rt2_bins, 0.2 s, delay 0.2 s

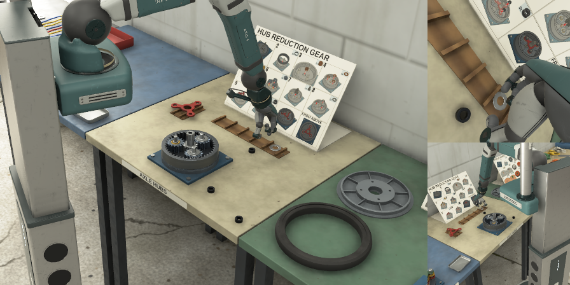R 612 67 42, -16 -26 -95, 87 42 -26, 28, tips 16 17 107, 16 77 107, 6 43 74. Base. Camera -263 -1368 1084, 37 76 -54, 91 -42 3

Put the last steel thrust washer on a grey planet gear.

0 137 125 125 141 118 104 180 128 128 128 128 128 128 128 128 128 128 128 128
